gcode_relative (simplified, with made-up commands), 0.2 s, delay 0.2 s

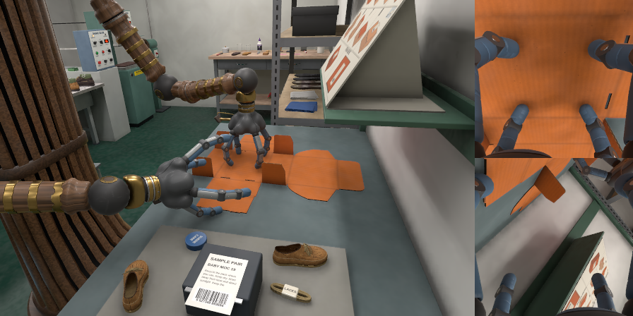R 639 -140 113, 64 75 -19, 12 14 98, 189, tips 0 -104 179, 104 0 179, 0 105 179, -104 0 179. L 647 173 20, 0 0 -100, -67 74 0, 119, tips 0 70 179, 70 1 178, 1 -69 178, -69 1 178. Base. Camera 855 -794 500, -22 87 -44, 97 23 -4

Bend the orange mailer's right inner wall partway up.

T1 G91 G1 X-0.1 Y3.0 Z9.2 A0.0 B0.0 C0.0 S195.4
T2 G91 G1 X0.0 Y0.0 Z0.0 A0.0 B0.0 C0.0 S121.8
